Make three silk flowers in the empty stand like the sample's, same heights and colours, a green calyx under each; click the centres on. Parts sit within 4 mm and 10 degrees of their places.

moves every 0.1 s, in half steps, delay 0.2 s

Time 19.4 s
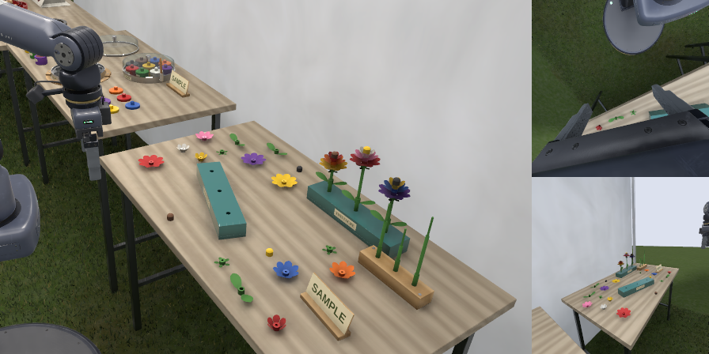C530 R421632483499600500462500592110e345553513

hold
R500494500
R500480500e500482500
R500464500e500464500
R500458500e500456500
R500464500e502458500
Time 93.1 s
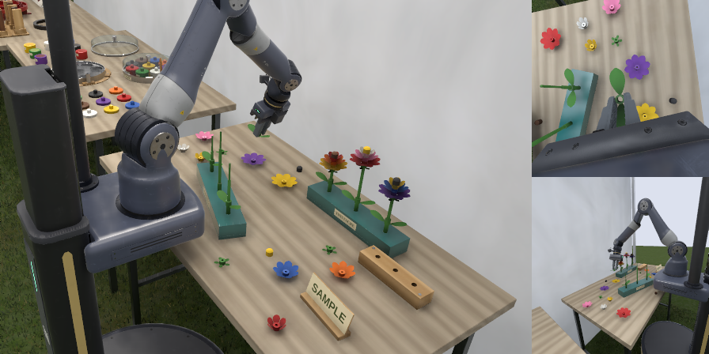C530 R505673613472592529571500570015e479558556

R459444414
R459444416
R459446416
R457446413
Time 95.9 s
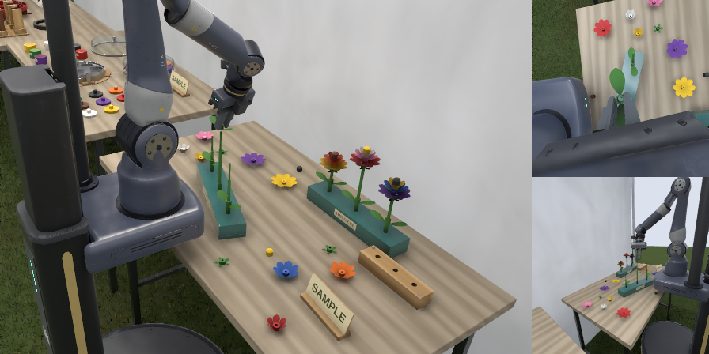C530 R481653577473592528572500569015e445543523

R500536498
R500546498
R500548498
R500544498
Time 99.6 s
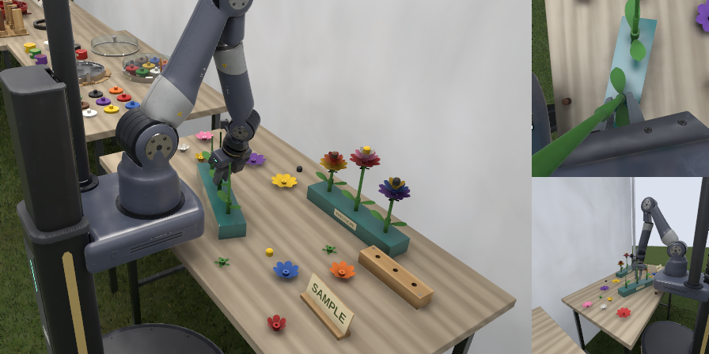C530 R482693577472592529572500569023e482557549

R534462505
R540488536
R541512568498498500500
R529526587496488497500
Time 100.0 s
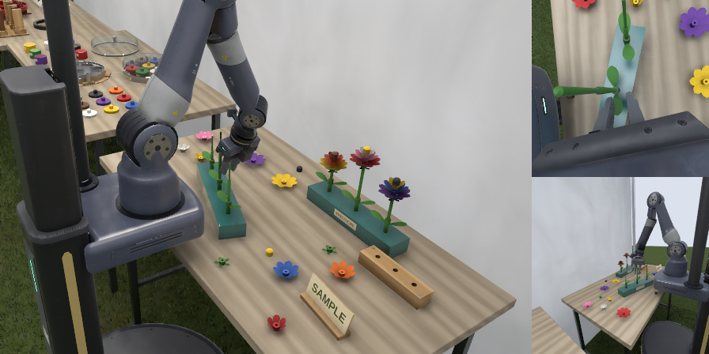C530 R488685579473592529572500569023e477553544

R514526587495476493500
R503524583493468489500
R498520576492466487500
R493516568494466485500
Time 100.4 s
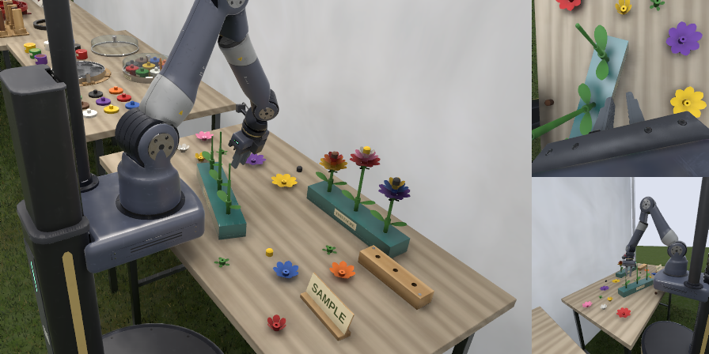C530 R493691597473594520560500580023e481560559

R491514565494464485500
R489512563496464485500
R487512563496466485500
R484512560496466485500
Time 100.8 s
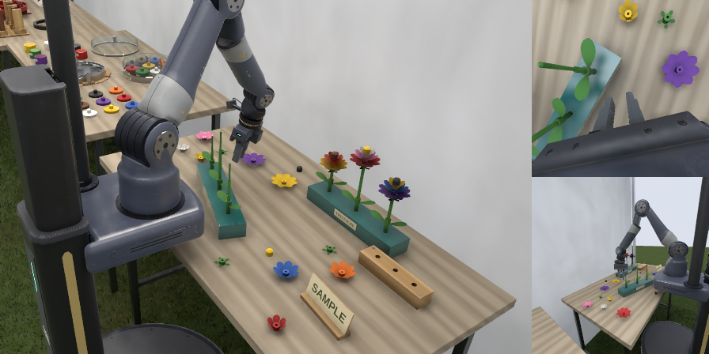C530 R492695612480598508537500593023e477566570

R481510562498464486500
R481508564500466486500
R479508568500466486500
R474510573500464484500
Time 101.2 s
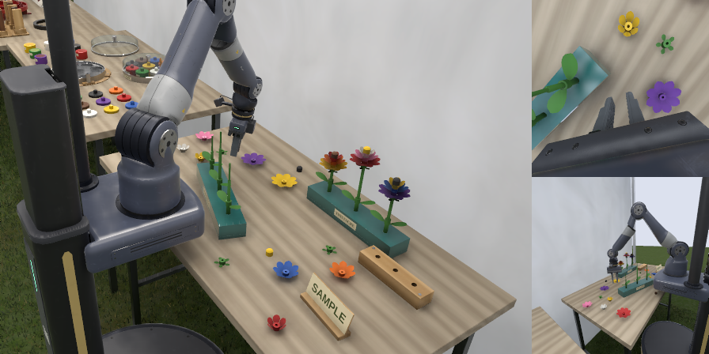C530 R489697626489599501512500599023e472571580

R469510579502466486500
R462512586501478490500
R460516587501490494500
R467522568502496498500
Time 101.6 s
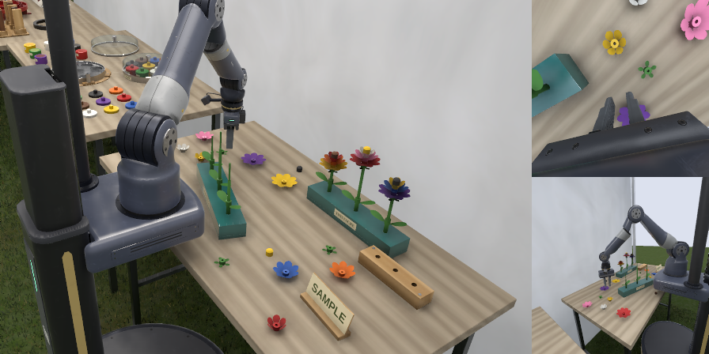C530 R483700644499600499489501599023e465579590

R476524545
R487514520
hold
hold
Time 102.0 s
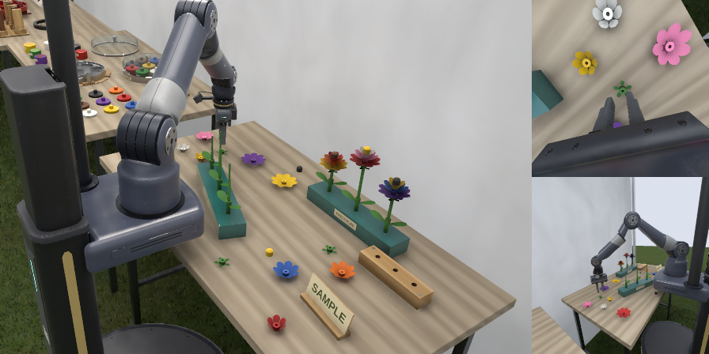C530 R478705655500600499487501599023e461586596

hold
hold
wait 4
R502514498
R502530498
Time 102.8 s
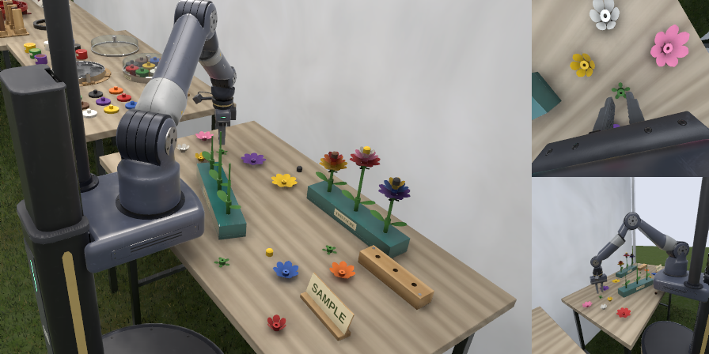C530 R478704655500600500487500599023e461586596

R502536498
R502530498
R502522498
R500514498
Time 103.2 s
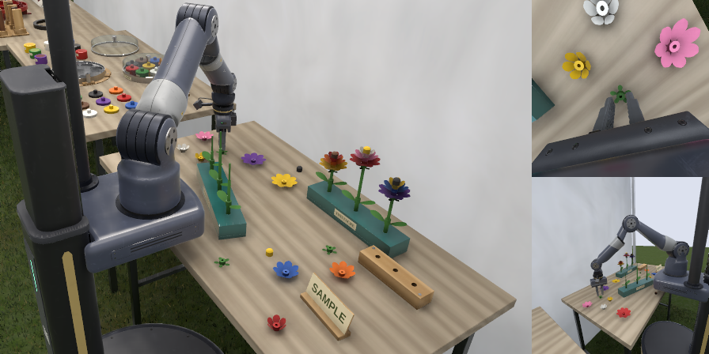C530 R478711655500600500487500599023e462591599

R500506498
R500502498
R500500498
R500500498500500500497
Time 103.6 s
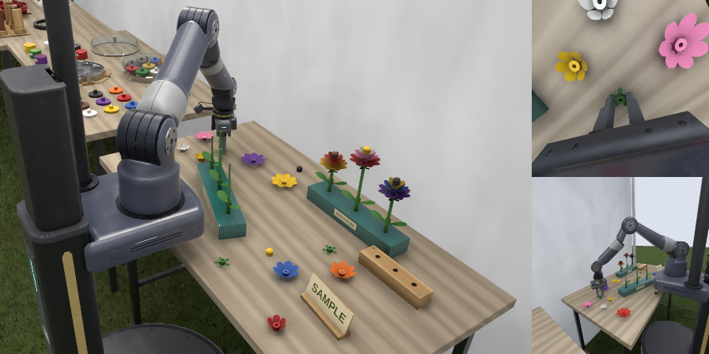C530 R478714655500600500487500599023e463592599

hold
R500498498500500500497
R500496498500500500497
R500498498500500500497
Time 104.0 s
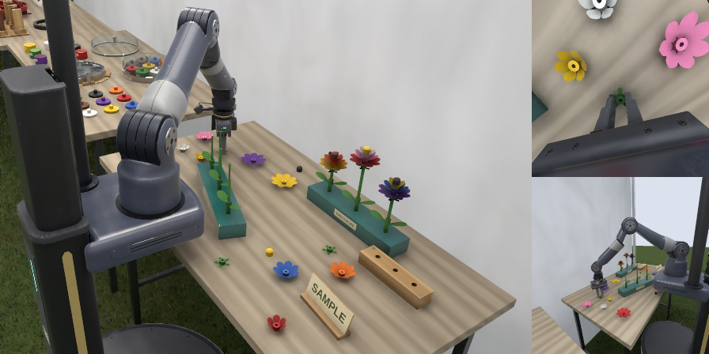C530 R478714655500600500487500599019e463593600

R500498498500500500497
R498498498500500500497
hold
R500498498500500500497
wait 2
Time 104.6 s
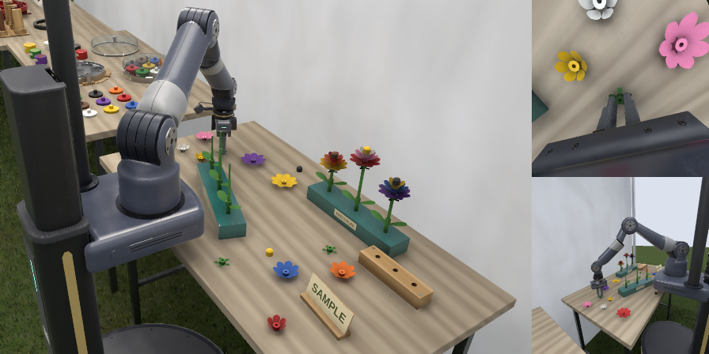C530 R478714655500600499487500599015e463593600

hold
R501474496502498500500
R501448490502494500500
R504430468500486500500
R508426445500476500500
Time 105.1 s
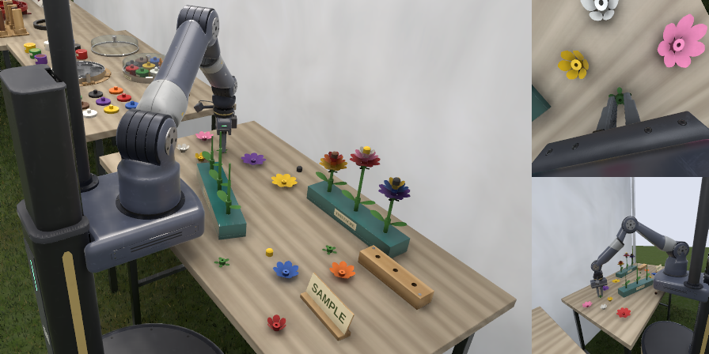C530 R479709655500600500485500599015e462589597

R507428430500470498500
R507432422500466498500
R507438422498464500500
R507438422498464500500
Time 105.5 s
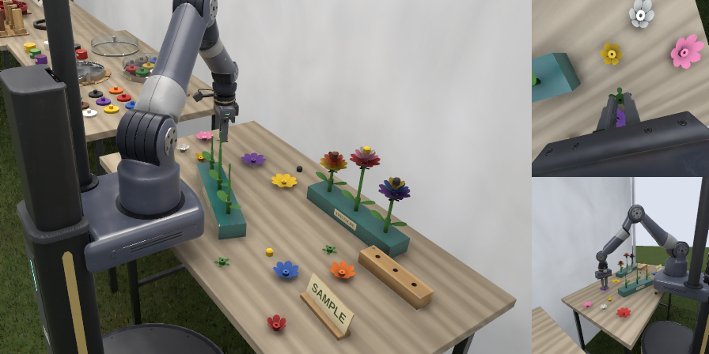C530 R480694641500600500465500594015e462573585

R505440422500466500500
R503438422500466500500
R502436424498466500500
R500438427498470500500
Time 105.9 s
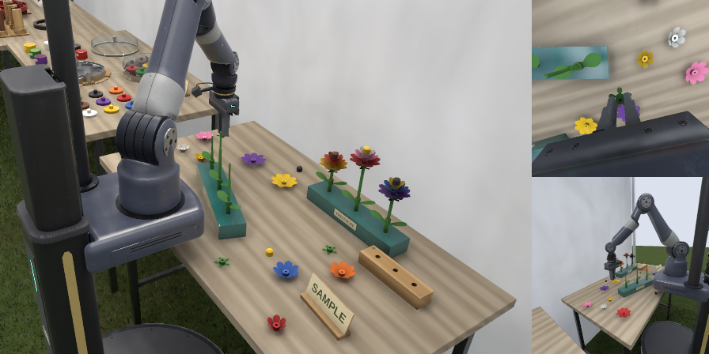C530 R480680625500600501441500581015e460559570

R500448437500476500500
R499462451500484500500
R500480472498492500500
hold
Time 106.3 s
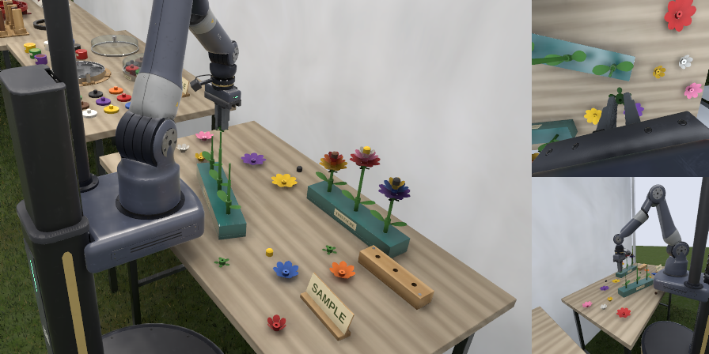C530 R480669611500600501428500569015e456551555

hold
hold
hold
hold
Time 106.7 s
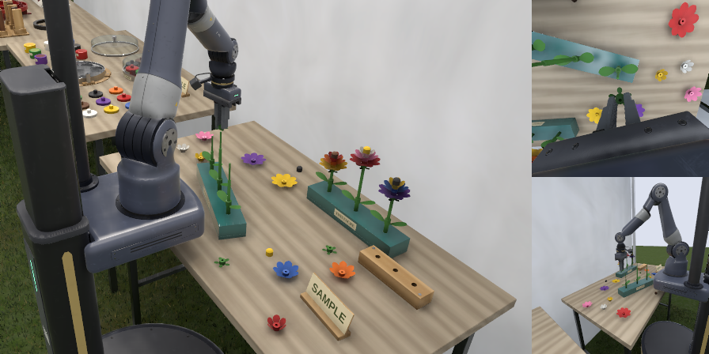C530 R480668610500600500427500568015e456550554

R489500488
R479502479
R475502474
R477504477
R484506484
R493508491
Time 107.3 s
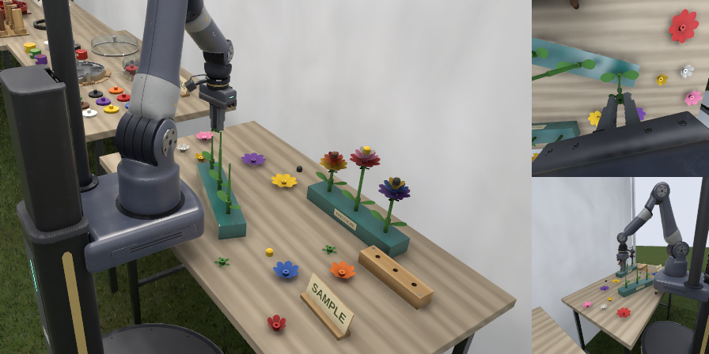C530 R475669607500600500427500568015e453549552

R499508496
R500510498
R500512500
R500514498
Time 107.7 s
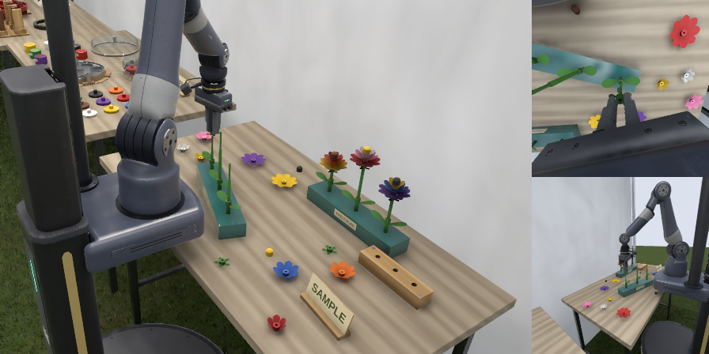C530 R474671605500600500427500568015e454549552

R500508498
hold
hold
R500514498
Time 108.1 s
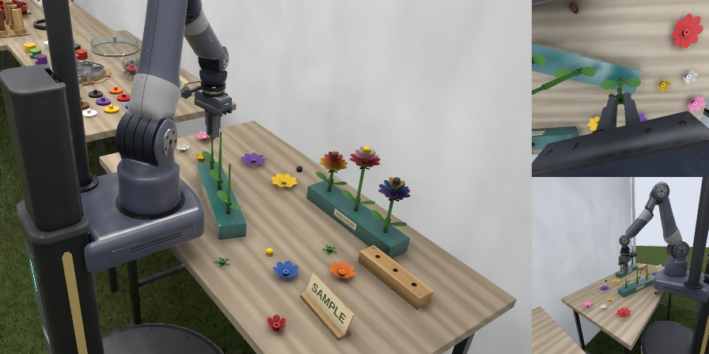C530 R474673605500600500427500568015e454550554

R500530498
R500540498
R500540498
R500534498
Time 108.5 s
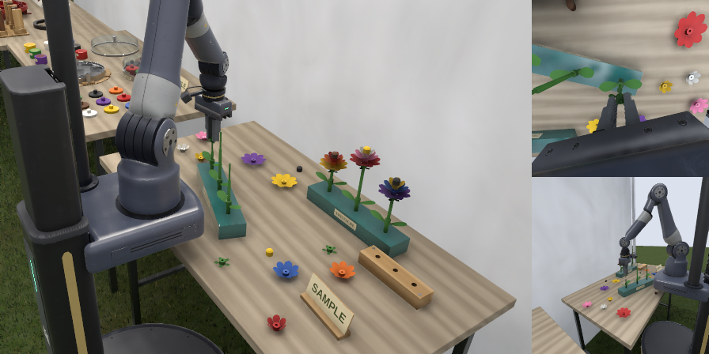C530 R474679605500600500427500568015e456552558

R500522498
R500510498
R500504498500500500508
R500502498
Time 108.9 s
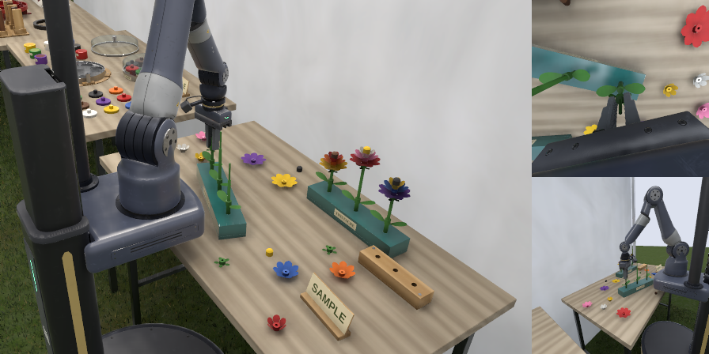C530 R474684605500600500427500568015e457554562

hold
hold
hold
hold
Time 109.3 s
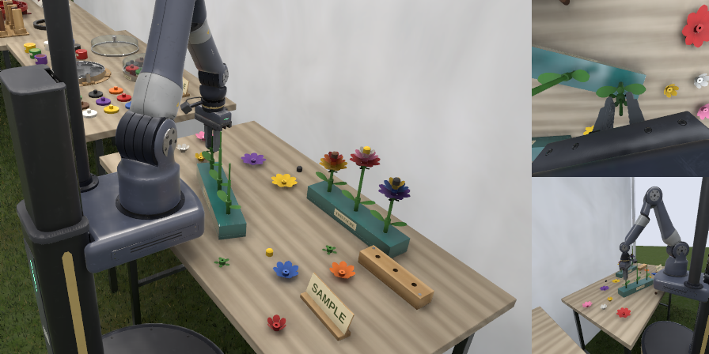C530 R474685605500600500427501568023e457554563

R500474498
R502448498
R502432498
R506434499500500500540
R524458501500498500540
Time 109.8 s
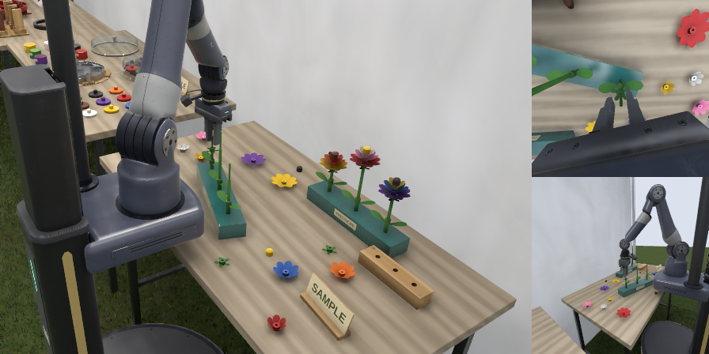C530 R474675605500600500427500568023e455551556

R546486504500498500540
R566518505500500500540
R582538509500500500540
R589550510500498500537
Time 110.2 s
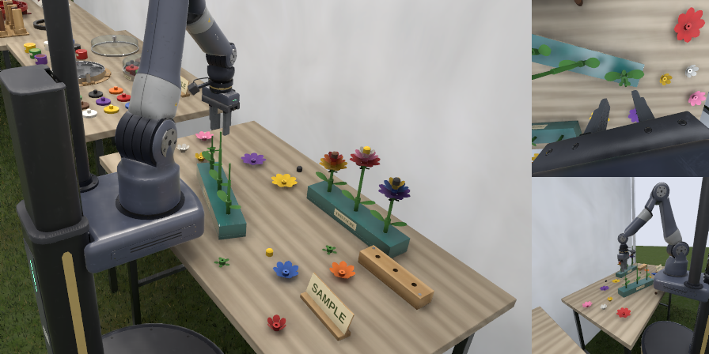C530 R485673606500600500426500568055e458551554

R590552508
R588554508500498500500
R588554508
R588554508502498498500
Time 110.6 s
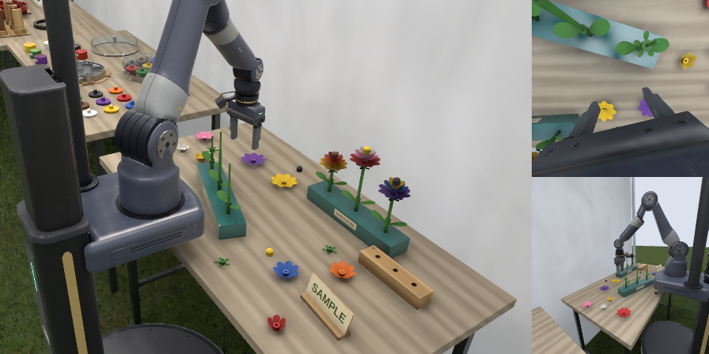C530 R502683608499600499426500567087e471559563

R586554508502498498500
R584556509500498498500
R580556509
R558550506500498498500
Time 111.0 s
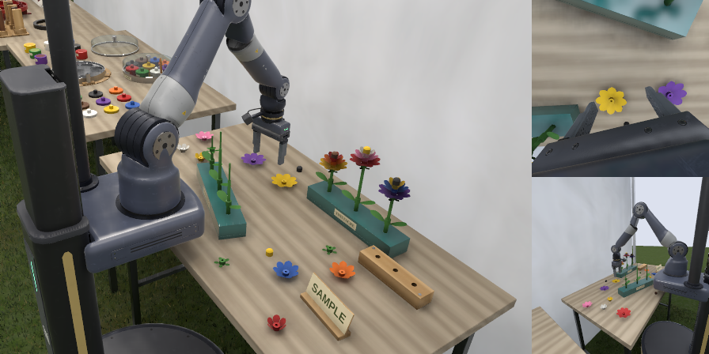C530 R521695609499600500425500566088e485570570

R534542503
R514526500
hold
hold
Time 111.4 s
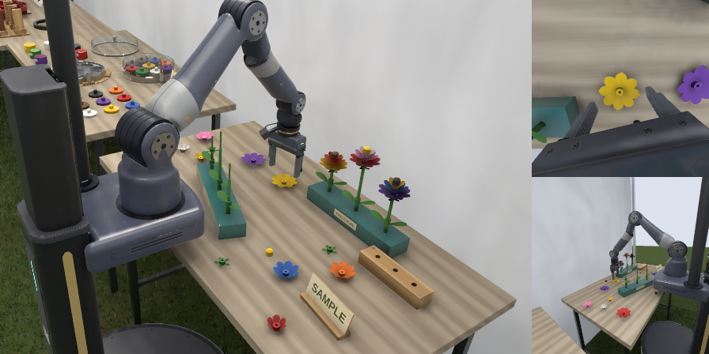C530 R530705610500600500424500565088e493579573

hold
hold
hold
R500514498
R500530498
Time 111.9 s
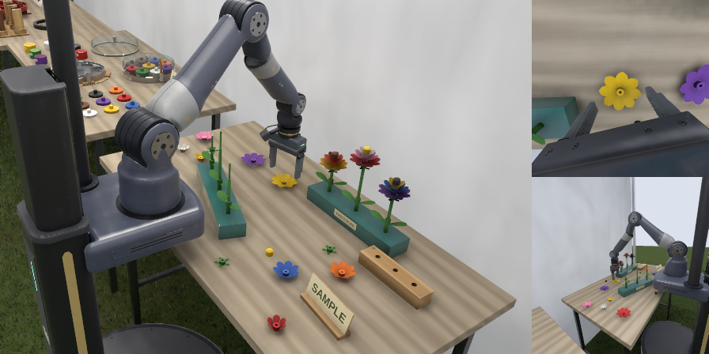C530 R530705610500600500424500565088e493579573

R500536498
R500530498
R500520498
R500514498
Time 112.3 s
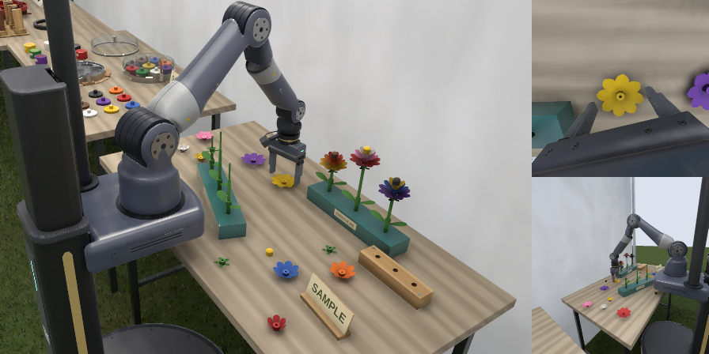C530 R530712610500600500424500565088e495583575

R500506498502500500500
R498502498
R498500498
hold
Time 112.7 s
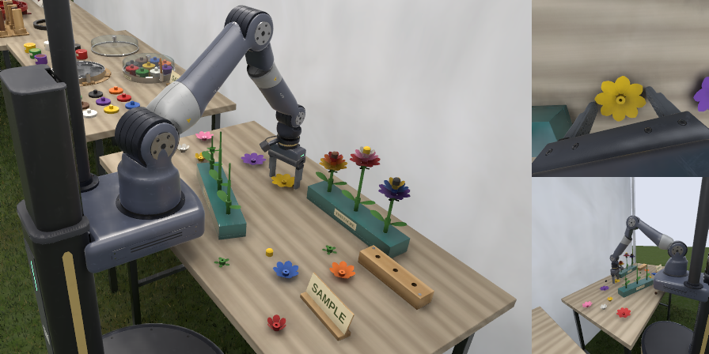C530 R530714610500600500424500565088e496585576

R500498500500500500497
hold
R498498498500500500497
hold
R500498498500500500497
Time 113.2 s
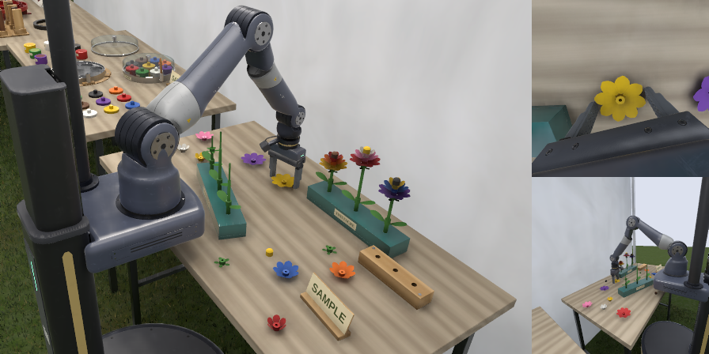C530 R530714610500600500424500565082e496585576

hold
R500500498500500500497
hold
hold
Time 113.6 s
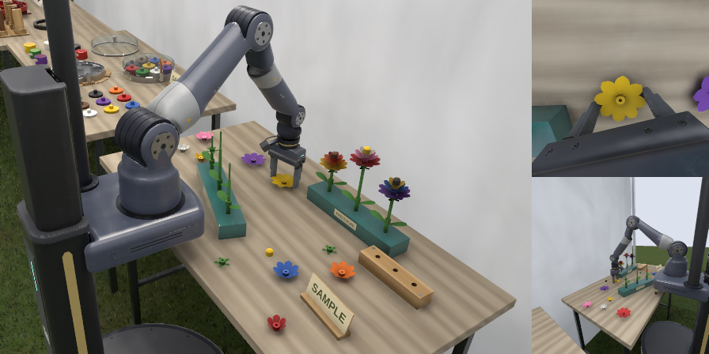C530 R530714610500600500424500565078e496585576

hold
R496474497
R490446499
R469426504500496500500
R447422507500494500500
R430422509500492500500
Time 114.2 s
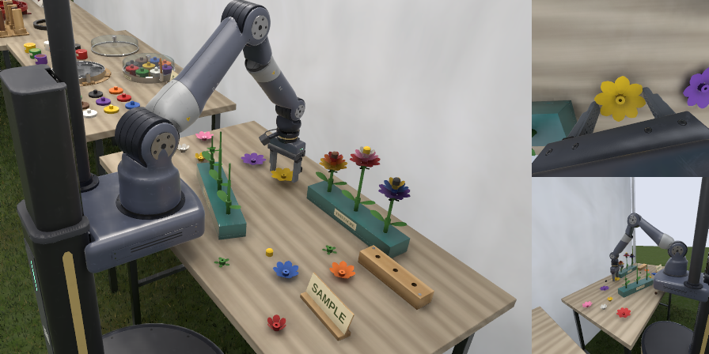C530 R527704610500600500423500564078e491578573

R422426508500492500500
R416430507500492500500
R413434504500492502500
R413436502500492502500
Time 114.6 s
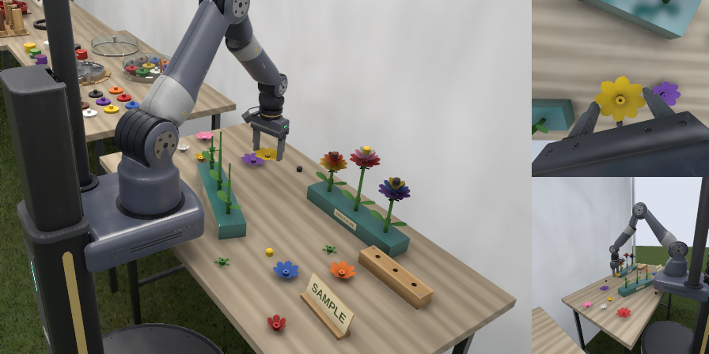C530 R511688613500600500420500560078e477565569

R415438503500492502500
R413438498500492500500
R418446497500492500500
R432458495
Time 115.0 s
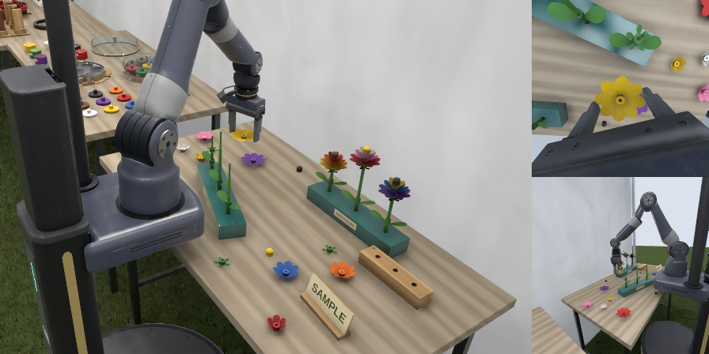C530 R492675615500600500416500555078e464555562

R450476493500498502500
R475490495
R492496499
hold
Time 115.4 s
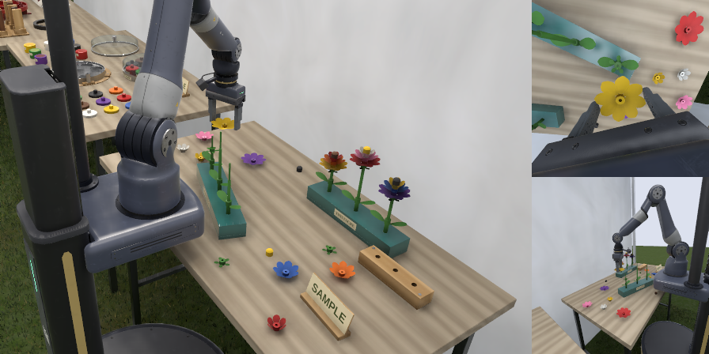C530 R481669614500600500415500553078e457552557

hold
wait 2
R487500478
R475502460
R470502456
